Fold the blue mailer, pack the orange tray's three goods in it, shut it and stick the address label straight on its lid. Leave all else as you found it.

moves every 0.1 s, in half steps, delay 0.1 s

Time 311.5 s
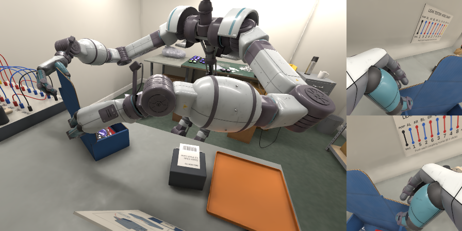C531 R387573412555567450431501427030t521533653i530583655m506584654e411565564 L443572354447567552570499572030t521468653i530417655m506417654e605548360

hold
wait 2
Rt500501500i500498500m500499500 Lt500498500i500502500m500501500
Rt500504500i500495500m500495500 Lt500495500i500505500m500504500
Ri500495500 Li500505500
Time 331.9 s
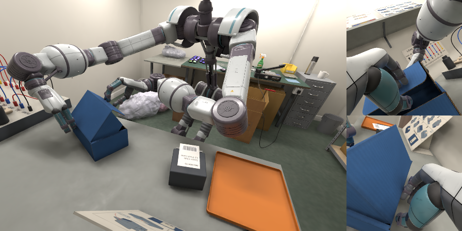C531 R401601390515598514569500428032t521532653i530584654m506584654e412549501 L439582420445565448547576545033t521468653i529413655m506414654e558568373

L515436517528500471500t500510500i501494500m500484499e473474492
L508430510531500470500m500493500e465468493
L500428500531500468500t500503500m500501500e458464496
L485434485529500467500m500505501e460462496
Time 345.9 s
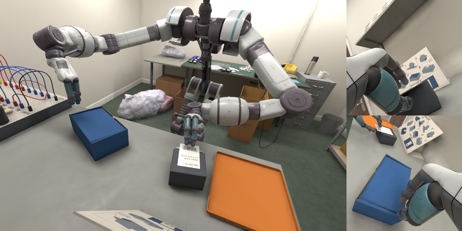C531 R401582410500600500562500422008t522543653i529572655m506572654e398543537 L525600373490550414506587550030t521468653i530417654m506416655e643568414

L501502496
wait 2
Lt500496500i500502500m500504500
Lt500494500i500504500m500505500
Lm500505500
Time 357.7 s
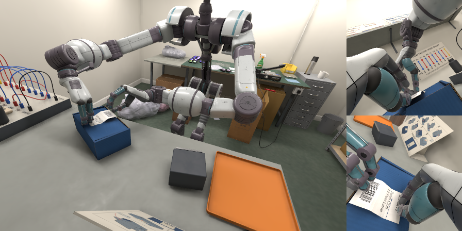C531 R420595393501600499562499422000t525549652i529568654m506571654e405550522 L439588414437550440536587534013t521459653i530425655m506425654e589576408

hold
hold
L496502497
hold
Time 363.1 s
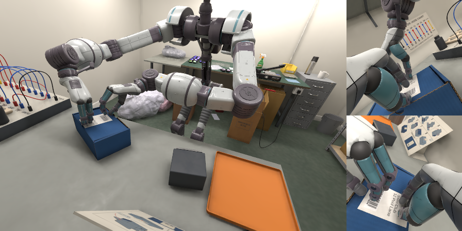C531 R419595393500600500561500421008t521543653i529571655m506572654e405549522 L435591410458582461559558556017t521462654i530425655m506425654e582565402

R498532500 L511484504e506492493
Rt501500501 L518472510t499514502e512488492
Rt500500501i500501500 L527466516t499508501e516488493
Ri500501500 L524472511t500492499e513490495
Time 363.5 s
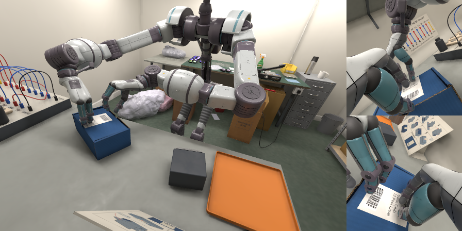C531 R419595393499600500561500421008t521544653i530572655m506572654e405549522 L438587412458582461559557556032t521478656i530425655m506425654e583563401

L512490502t501483498e507494497
Lt501484498
Lt500490498
Rt501499501i500499500 Lt500495499
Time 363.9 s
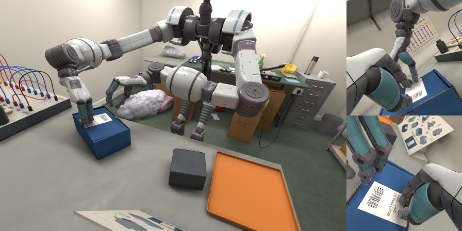C531 R419595393499600500561501421008t521545653i530573655m506572654e405549522 L441584414458582461560557556016t521462654i530425655m506425654e586562400

R500524500 L517496489t500502499i500496500m500496500
R498506500t501498501 L551482478t500507500i500492500m500493500e554482487
R508498510 L577470463502500498500t500510500i500490500m500490500e586466479
R527498526 L588464449505504495500t500511500i500489500m500489500e602450478
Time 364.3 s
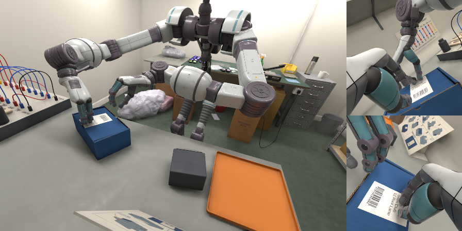C531 R419595393499600501562501421007t521545654i530572655m506572654e405549522 L448582411459582461560557556024t521464653i530420655m506420654e591561399

R536502534t501498500 L591462443508508491500t500511500i500489500m500489500e612434480
R527512528t500500499 L593464435511510488500m500492500e618422483
R513518515 L592466427513512484500e619414490
R505524505 L591468423514514482500e615414499
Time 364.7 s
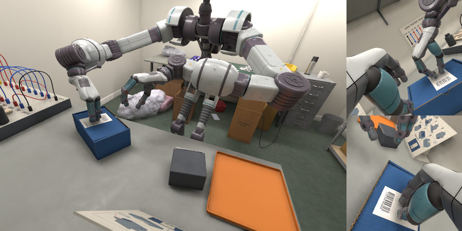C531 R425595399499600500561500421008t521544653i530572655m506572654e403551528 L468574398462587467567550556048t521476653i530408655m506408654e614548395

R502528500t501500500 L589466422513514484500e611414506
L589466422515512485500e603416513
R500526500t502500501 L570474437513510488500
R500520498t503500501i500501500 L533488466
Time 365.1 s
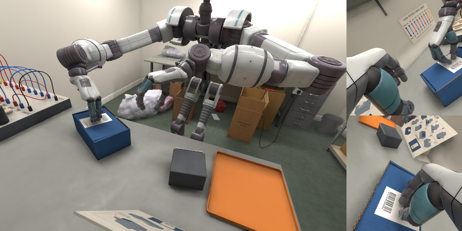C531 R425595399499600500561500421008t519544653i530572654m506572654e403551529 L487567383470593479577536553049t521477653i530407655m506407654e637530396

R502512500
R507500506t504500500
R519494518t505500500 L496500497
R534494533
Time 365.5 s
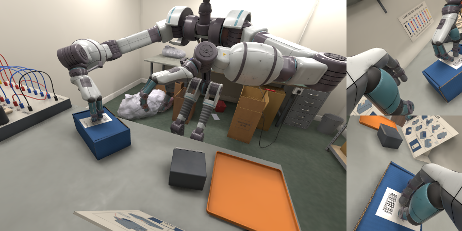C531 R426595400499600500562501421008t522544653i530573654m506572654e403551529 L489567381471594481578534552049t521477653i530407655m506407654e642527397

R536502534t500500501
R522516521t498500500e496504520
R507522507
R500524500
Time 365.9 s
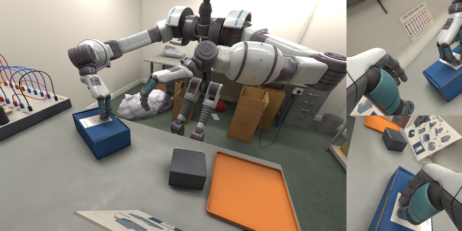C531 R432595406499600500561500421008t522544653i530573654m506572654e401552535 L490566381471594481578535552049t521477653i530407655m506407654e642526397

R498526498
R498526498
R498522498
R498512498
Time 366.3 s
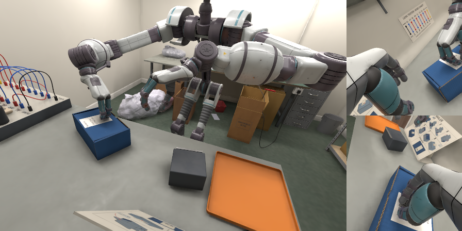C531 R432596406499600500561501421008t522544653i530573654m506572654e401551535 L490566382471594481578535552049t521477653i530407655m506407654e642526397

R498496498i500499500
R500474500
R494452517496508497500
R486442548495518497500
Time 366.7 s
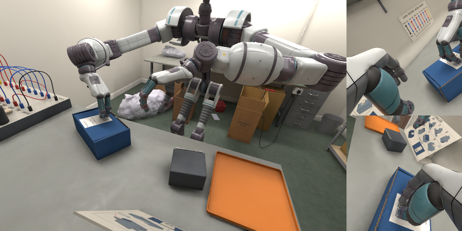C531 R432592406500600500561500421008t521544653i530572654m506572654e401551535 L489566381471594481578534552049t521477653i530407655m506407654e642527397

R478448579491526496500
R472450596489532496500i500501500e471472631
R471452604489534494500e477464642
R471452602489534494500e485458644
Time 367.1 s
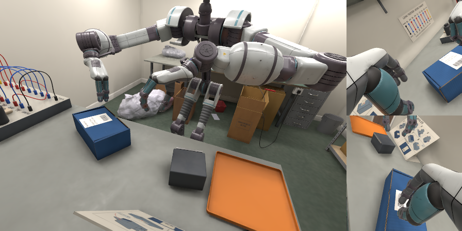C531 R426579426501600492540492409008t521544653i530572654m506572654e394544562 L489566381471594481578534552049t521477653i530407655m506407654e642526397

R473454603489536494500
R473454603489536492500
R479464581491526494500
R490484541496512497500
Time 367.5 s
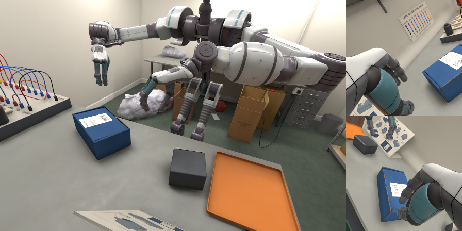C531 R421569446502598483516483403008t521544653i530573654m506572654e395533591 L489566381471594481578535552049t521477653i530407655m506407654e642526397

hold
hold
hold
hold
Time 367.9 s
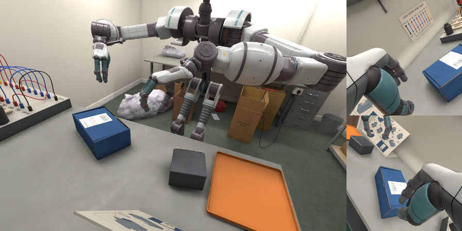C531 R420569446503599483515483403008t521544653i530573654m506572654e395532592 L489567381471594481578534552049t521477653i530407655m506407654e642526397

R502498502
R502498502 L503498505
R502498502 L503498505
hold
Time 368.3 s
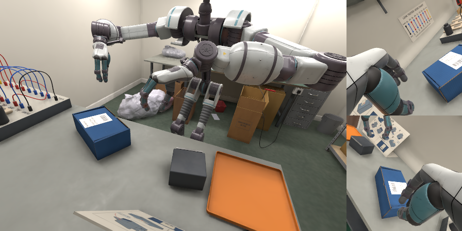C531 R421569447502599483515483403008t521544653i530573654m506572654e395532592 L490566382471594481578534552049t521477653i530407655m506407654e642526397

hold
hold
R504496509t500496500i500503500m500504500
R511490518t500493500i500507500m500507500
R512486523t500490500i500510500m500510500
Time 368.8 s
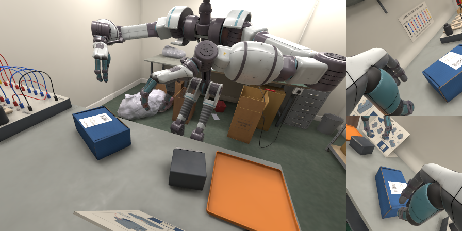C531 R421568448503599483515483403012t521542653i530574654m506574654e395531594 L490566382471594481578534552049t521477653i530407655m506407654e642526397

R512486523t500489500i500511500m500511500
R512486521t500489500i500511500m500511500
R512486521t500489500i500511500m500511500 L500500500
R512486521
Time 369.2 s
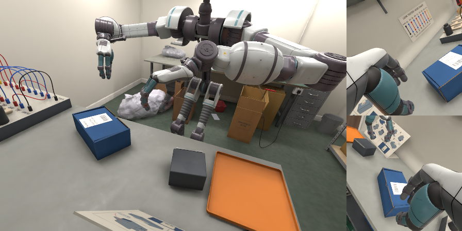C531 R424565453502599483515483403038t521529653i530587654m506588654e396528599 L490566382471594481578534552049t521477653i530407655m506407654e642526397

R512486521
R512486521
R510488520
R508494512
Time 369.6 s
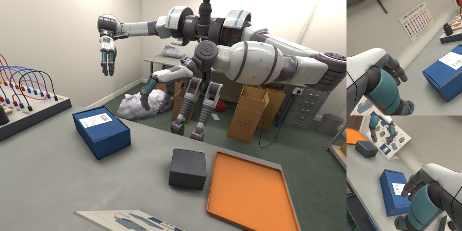C531 R427562457502599483515483403049t521523653i530593654m506593654e396525603 L490566382471594481578534552049t521477653i530407655m506407654e642526397

hold
hold
hold
hold
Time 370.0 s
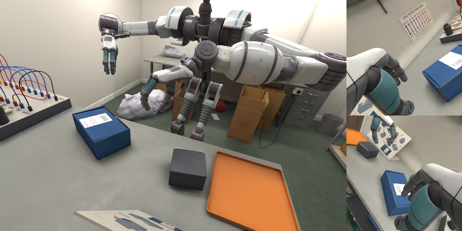C531 R427561458502599483515483403049t521523653i530593654m506593654e396525603 L490566382471594481578534552049t521477653i530407655m506407654e642526397

hold
hold
R500500498
hold
hold
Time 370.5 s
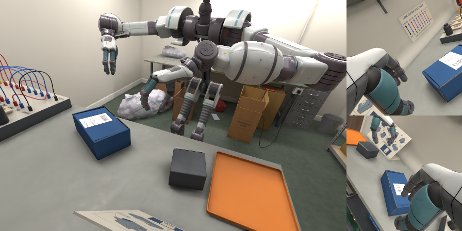C531 R427561458503599483515483403049t521523653i530593654m506593654e396525603 L490566382471594481578534552049t521477653i530407655m506407654e642526397

hold
hold
hold
hold
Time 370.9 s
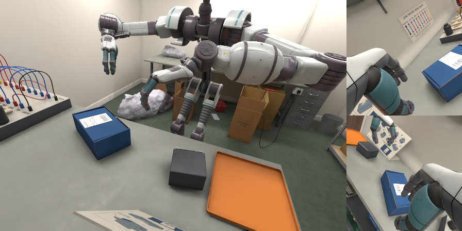C531 R427561458502599483515483403049t521523653i530593654m506593654e396525603 L490566382471594481578534552049t521477653i530407655m506407654e642526397

hold
hold
hold
hold
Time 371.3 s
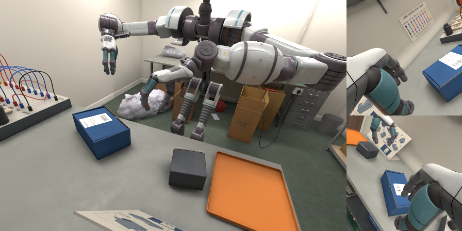C531 R427561458503599483515483403049t521523653i530593654m506593654e396525603 L490566382471594481578534552049t521477653i530407655m506407654e642526397

done
